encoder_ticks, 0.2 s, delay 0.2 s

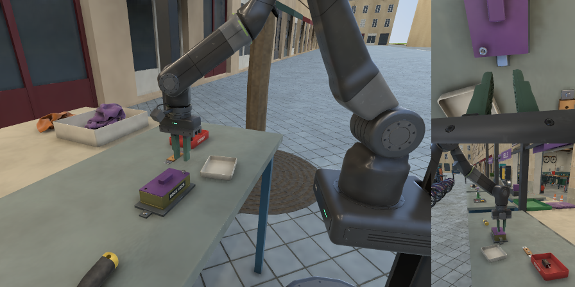R joints -7 42 84 0 55 113, 577 -2 90, 0 0 -100, 96 -27 0, 23. Torso joints 478. Base. Camera 364 643 404, 16 -91 -38, -99 -17 0
1968,2521,3002,2047,2670,3328,23,478,0,0,2048

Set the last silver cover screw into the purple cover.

2074,2573,2909,2046,2711,3224,23,478,0,0,2048
